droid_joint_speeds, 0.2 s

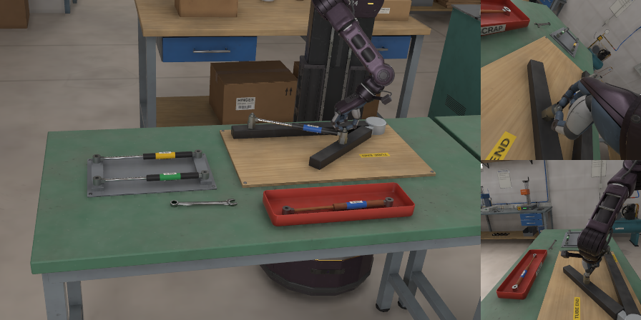R joints 87 4 -135 69 -94 79 -24, 519 -107 69, 0 0 -100, 6 -100 0, 4, tips 13 27 89, 15 49 91, 6 37 53, -8 35 48, -18 34 44. Torso joints 808. Base. Camera 2119 -576 843, -87 9 -48, 7 100 6

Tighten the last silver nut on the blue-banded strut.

[0.23, 0.39, -0.18, 1.12, -1.39, -0.60, -0.58, 0.87, -0.003, -0.018, 0.005, -0.004, 0.018, 0.004, 0.000, 0.000, 0.000, 0.000, 0.000, 0.000, 0.000, 0.000, 0.000, 0.001, 0.000, 0.000, 0.00]
